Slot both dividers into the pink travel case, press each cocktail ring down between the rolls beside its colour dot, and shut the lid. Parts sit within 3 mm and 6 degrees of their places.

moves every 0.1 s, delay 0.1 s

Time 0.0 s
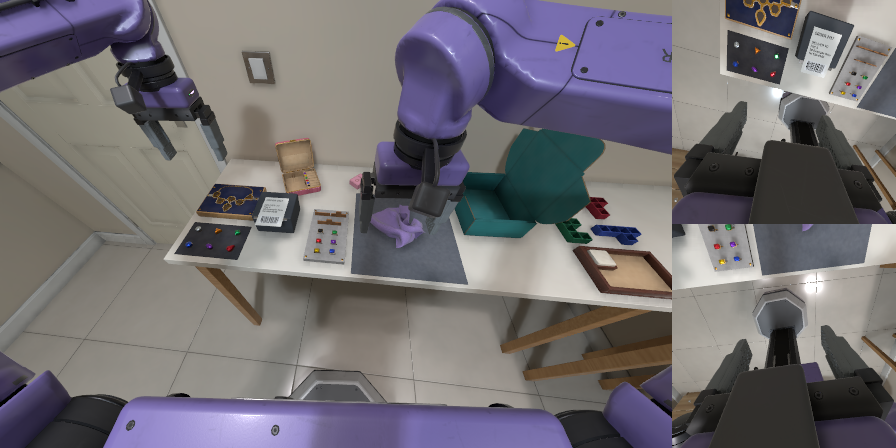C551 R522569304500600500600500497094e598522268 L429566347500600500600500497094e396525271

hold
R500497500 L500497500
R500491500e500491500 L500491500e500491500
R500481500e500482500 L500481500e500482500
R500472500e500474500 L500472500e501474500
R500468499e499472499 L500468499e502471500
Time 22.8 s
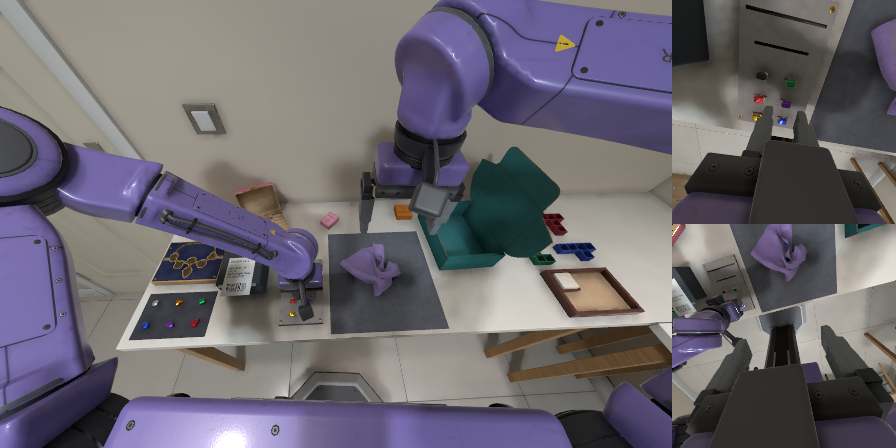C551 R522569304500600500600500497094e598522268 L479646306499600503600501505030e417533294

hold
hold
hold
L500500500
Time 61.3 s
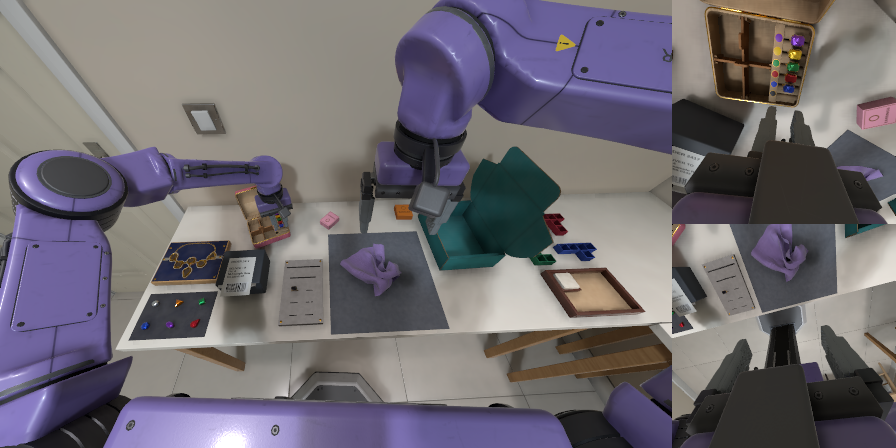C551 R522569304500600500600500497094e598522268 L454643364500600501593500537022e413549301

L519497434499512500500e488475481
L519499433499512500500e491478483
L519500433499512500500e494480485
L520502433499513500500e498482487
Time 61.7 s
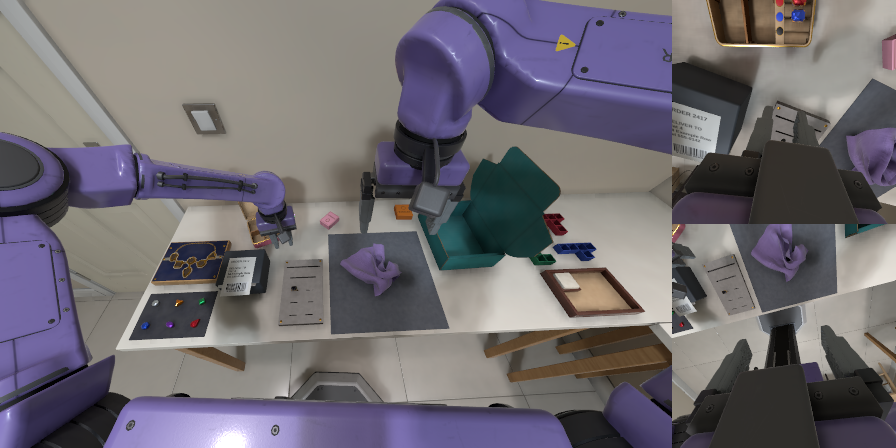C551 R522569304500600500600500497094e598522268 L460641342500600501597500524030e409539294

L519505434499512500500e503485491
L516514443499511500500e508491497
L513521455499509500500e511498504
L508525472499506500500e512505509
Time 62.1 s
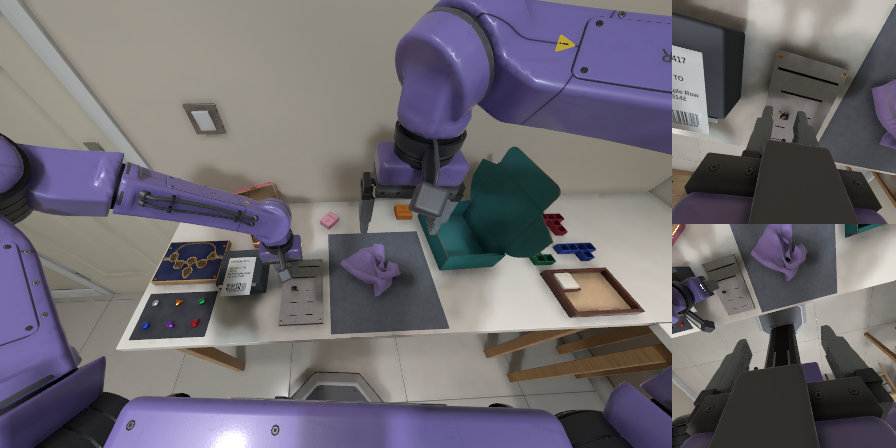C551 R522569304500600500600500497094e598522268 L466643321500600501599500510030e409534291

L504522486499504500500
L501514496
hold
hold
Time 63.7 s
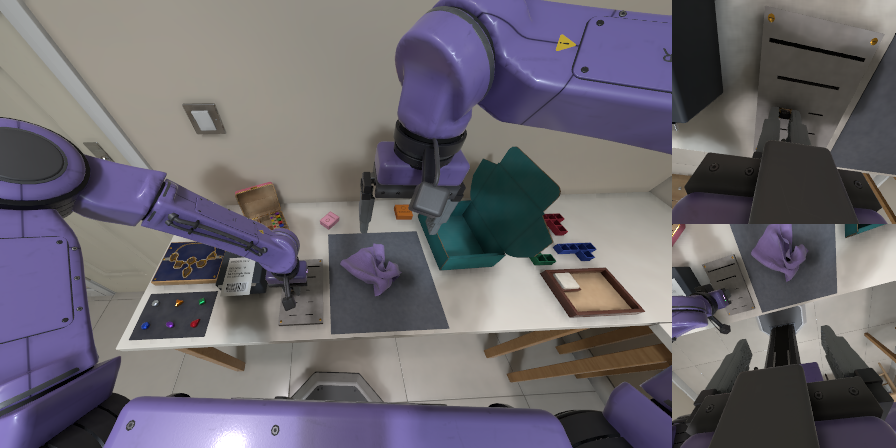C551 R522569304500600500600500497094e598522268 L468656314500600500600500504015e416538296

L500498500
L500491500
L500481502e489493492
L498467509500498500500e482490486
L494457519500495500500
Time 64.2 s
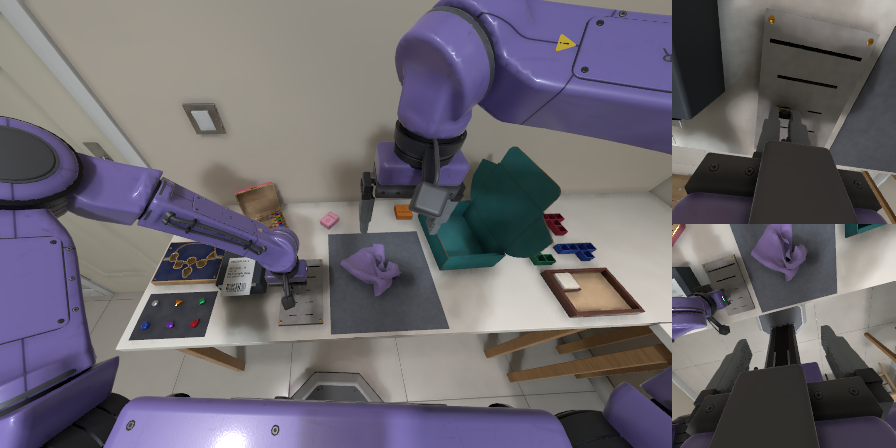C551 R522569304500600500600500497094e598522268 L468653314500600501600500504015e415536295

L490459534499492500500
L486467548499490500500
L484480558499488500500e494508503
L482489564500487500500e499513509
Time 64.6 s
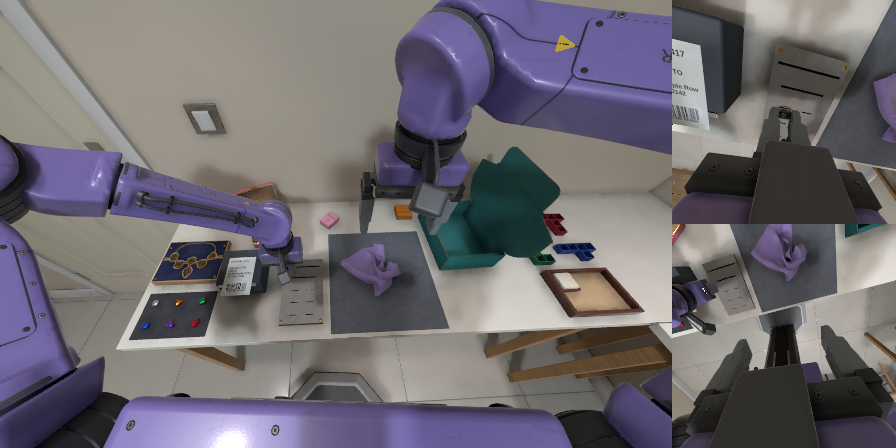C551 R522569304500600500600500497094e598522269 L466640324500600500599500512015e409533291

L482496565501487500500e504518514
L481499565501488500500e508519516
L481501564501488500500e512521518
L482504563501488500500e515524520
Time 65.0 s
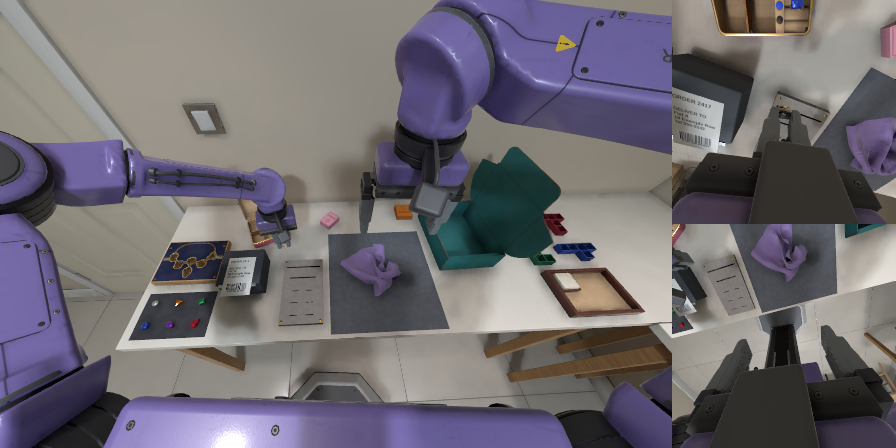C551 R522569304500600500600500497094e598522268 L460637345500600499596500526015e409539294

L484512555501489501500e517527520
L488519545501490501500
L493523528
L497520514501496500500
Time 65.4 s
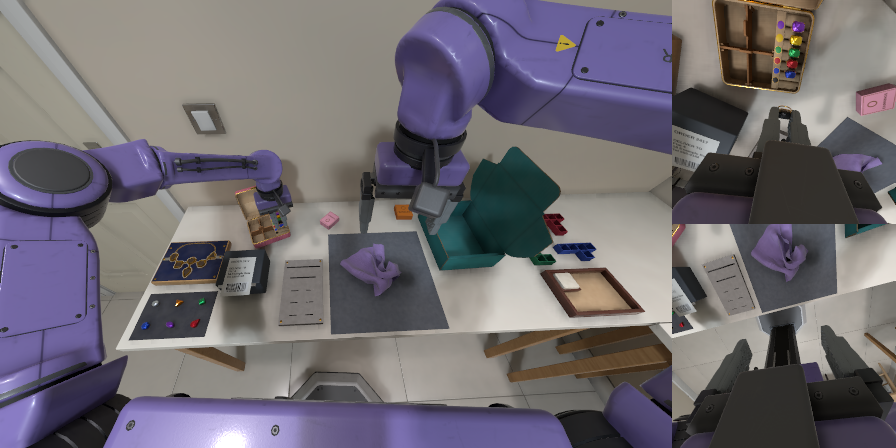C551 R522569304500600500600500497094e598522268 L454640364500600499592500539015e414547301

L499514504
hold
hold
hold
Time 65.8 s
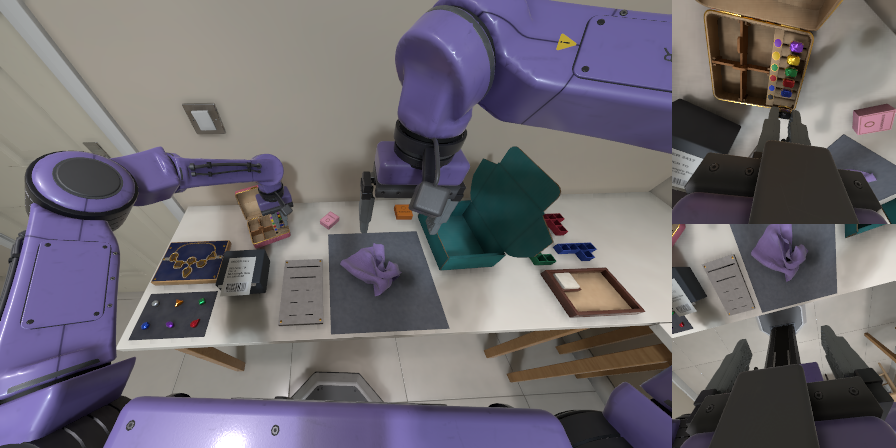C551 R522569304500600500600500497094e598522268 L453645368500600500591500542015e416551303

L500503499
L501507499
L501512499
L500515500
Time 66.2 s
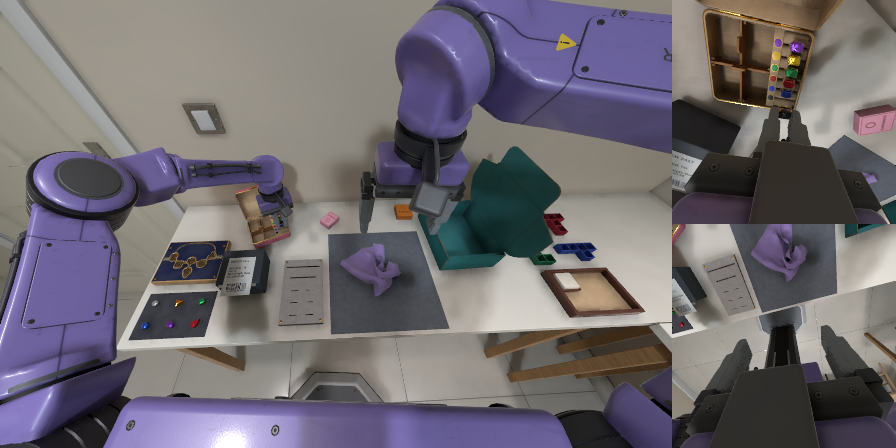C551 R522569304500600500600500497094e598522268 L453646368500600500591500542015e416552303

L500517500
L500517500
L500514500
L500509500
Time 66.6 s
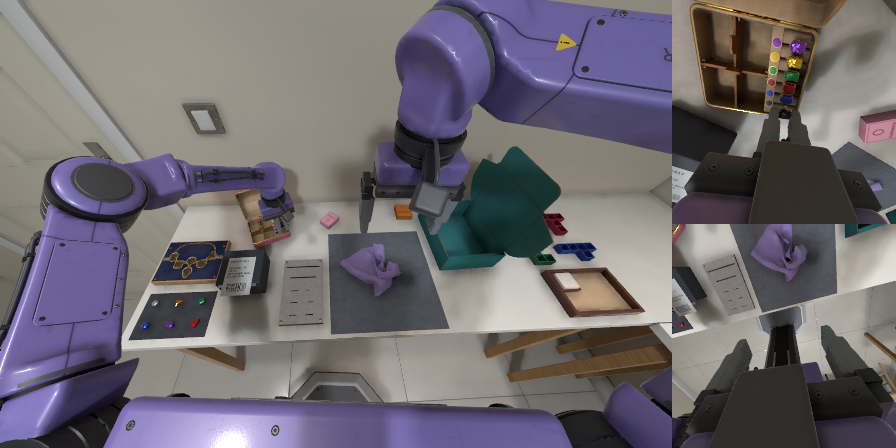C551 R522569304500600500600500497094e598522268 L453652368500600500591500542015e418554304

L500505500
hold
hold
hold
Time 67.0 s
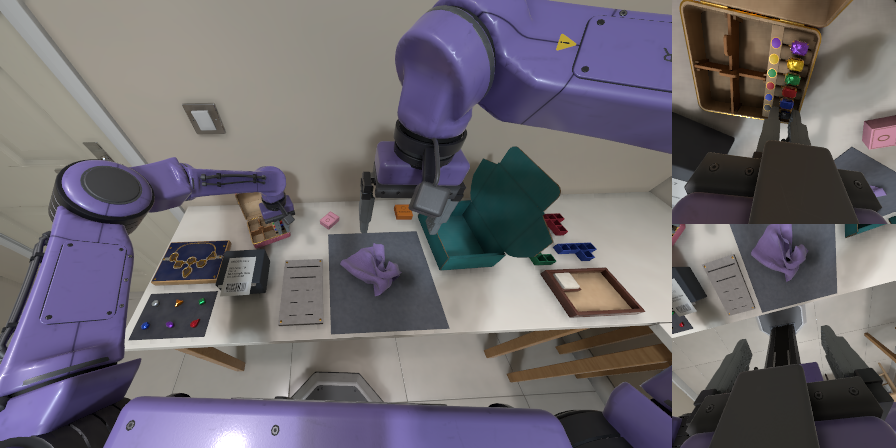C551 R522569304500600500600500497094e598522268 L453654368500600500591500542015e418556305

L500500500500500500510
L500500500500500500507
L500499500
L500492500500502500500
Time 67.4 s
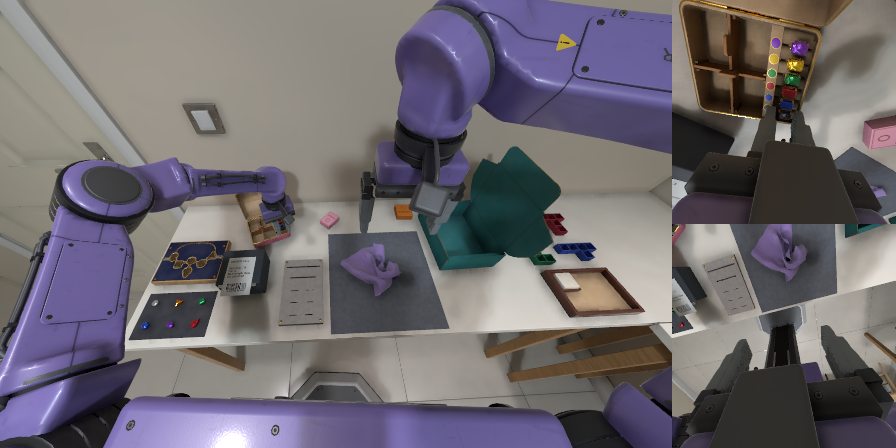C551 R522569304500600500600500497094e598522268 L453654368500600500591500542022e418556305

L500484500500504501500e495494497
L499478500499510502500
L498478500499515503500
L497480501499519503500
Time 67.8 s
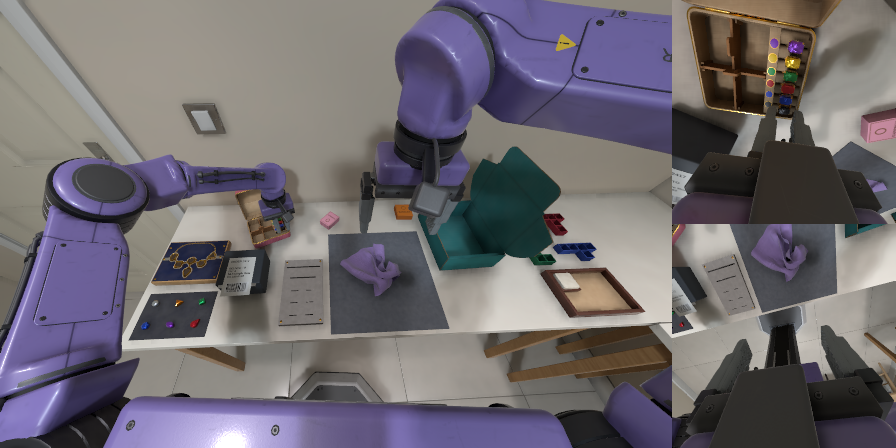C551 R522569304500600500600500497094e598522268 L453651368499600500593501538022e417554304

L496482502499520503528
L495483503499520503500
L494484504499520503500
L493484504500521503500
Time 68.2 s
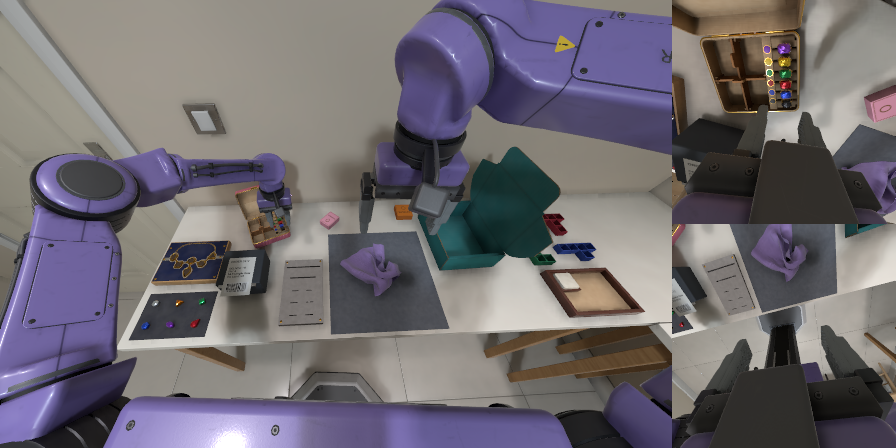C551 R522570304500600500600500497094e598522268 L452644368495600499599505516050e416552303

L492485505500521504500
L491486505500521504500
L490487506500520504500e494501498
L488487507501520503500
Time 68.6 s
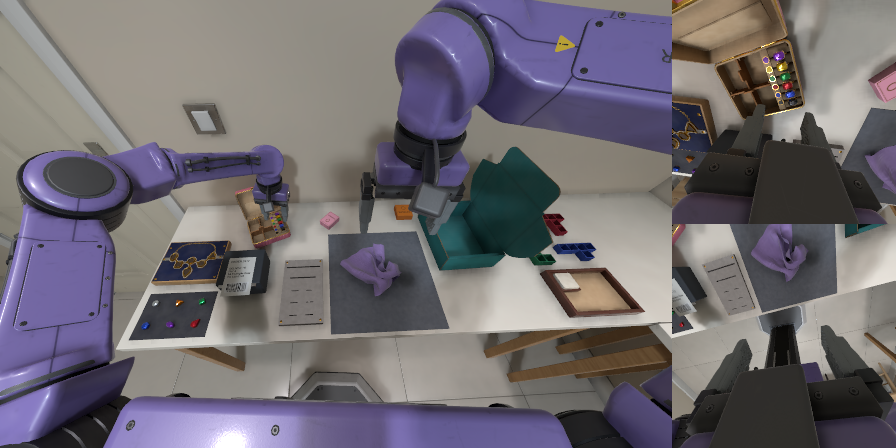C551 R522569304500600500600500497094e598522268 L449639370491600501599509492050e416551303

L488488508501520503500
L487489508501520503500
L488489509501520504500
L488489509501520503500
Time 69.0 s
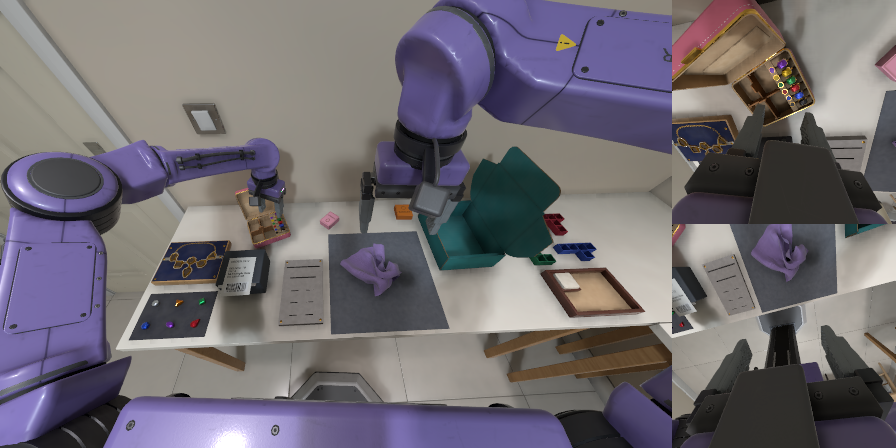C551 R522569304500600500600500497094e598522268 L446635372489599504594512469050e413551302

L488489509502520503500
L488490509502520503500
L488490509502520503500
L488491510502521503500
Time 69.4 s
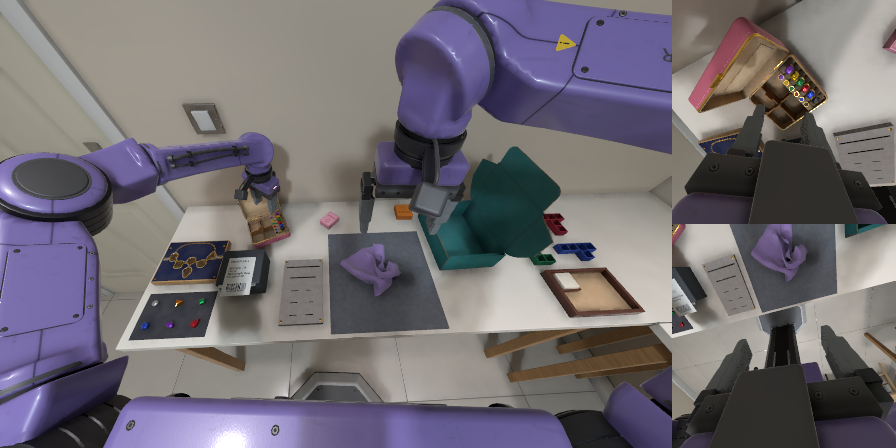C551 R522569304500600500600500497094e598522268 L441631375486599509584516448050e410550301

L488491511502521503500e489505497
L488492512503520503500
L489492512503520502500
L489493513503520502500
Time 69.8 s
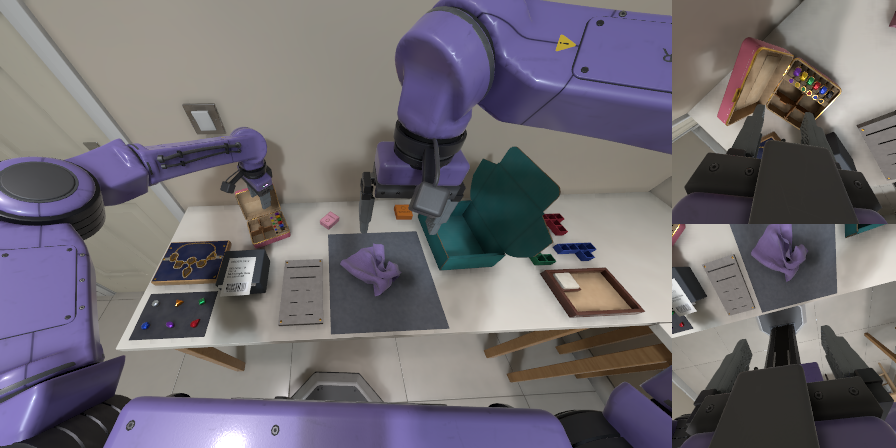C551 R522569304500600500600500497094e598522268 L437628379486598515568520430050e407551300

L490494514503520502500
L489496519503519502500
L488497522502517501500
L488499522502512501500
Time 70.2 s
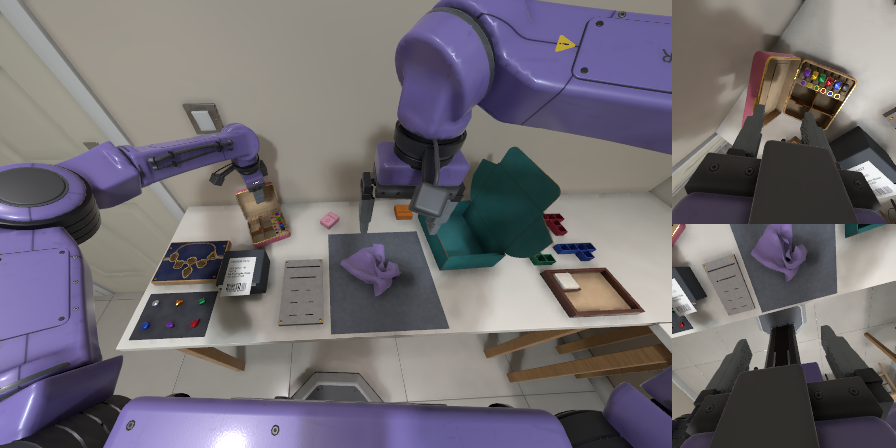C551 R522569304500600500600500497094e598522268 L434626384488597521549524417050e405553299

L491500519
L494500512
hold
hold
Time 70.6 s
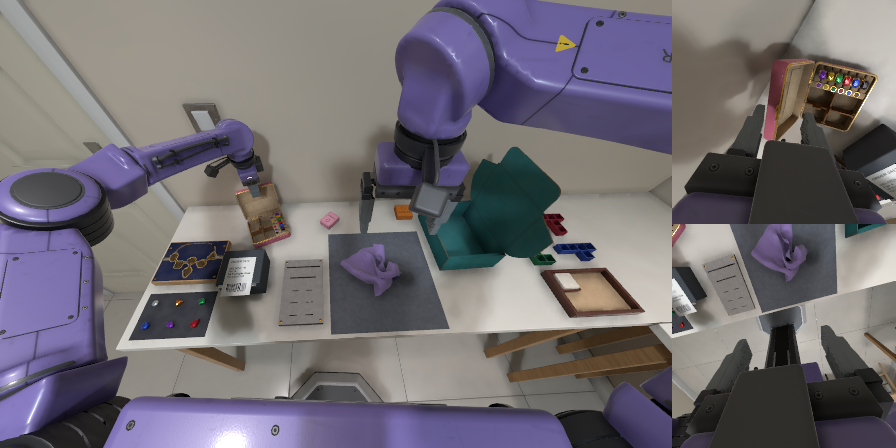C551 R522569304500600500600500497094e598522268 L430626390490597523540526412050e407556301

hold
L499508502
L499516503500499500500
L499521503
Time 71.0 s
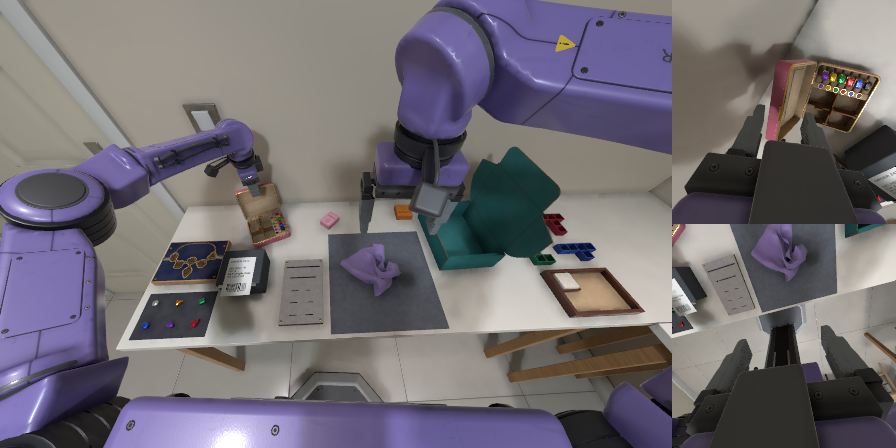C551 R522569304500600500600500497094e598522268 L430627391489597524540526412050e407556301

L500518500
L503509493e494503498
L506500485
L510494476
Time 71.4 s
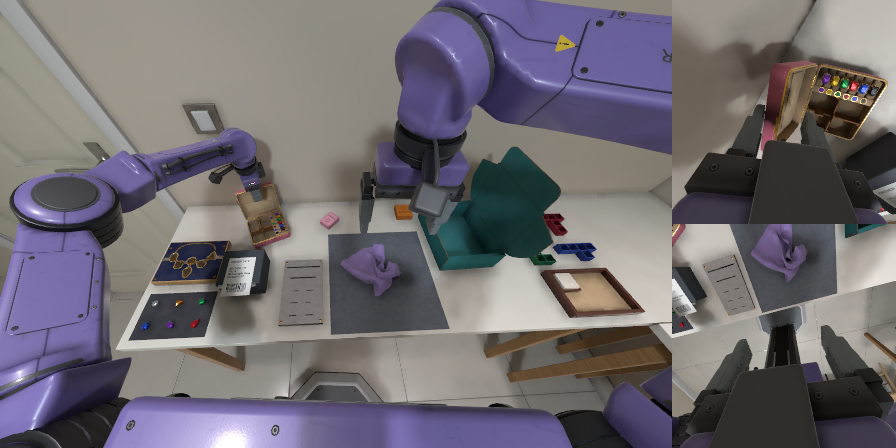C551 R522569304500600500600500497094e598522268 L430632391489597524541526413050e407559302

L513493472
L514496469501500501500
L515501469503500502500
L514509471505500503500
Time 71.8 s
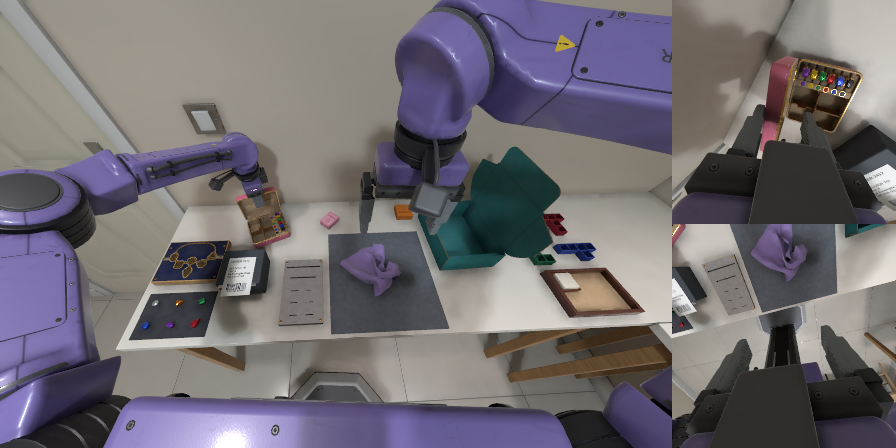C551 R522569304500600500600500497094e598522268 L434630382489596525541527413050e402554298

L513514473507500503500e489494491
L511519476508500503500
L510522478508500503500
L509524481508500504500
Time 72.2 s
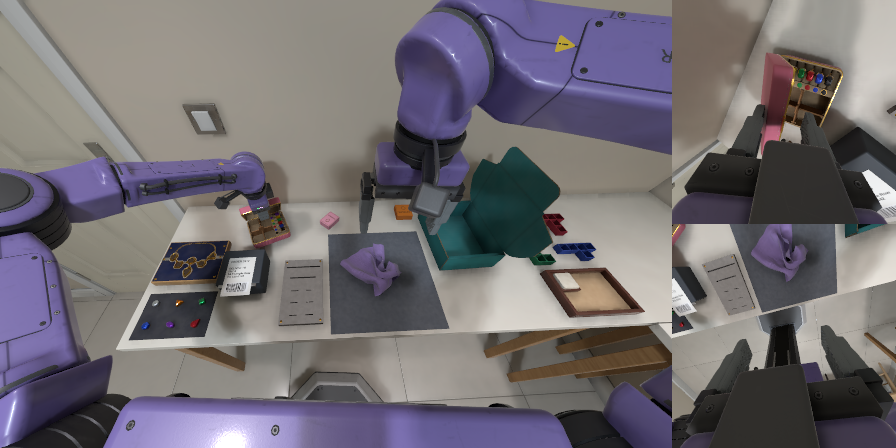C551 R522569304500600500600500497094e598522268 L439635373485593533540536416050e399551295

L508525484507500504500
L507525487507500504500
L505525489506500503500
L504521491e502508504
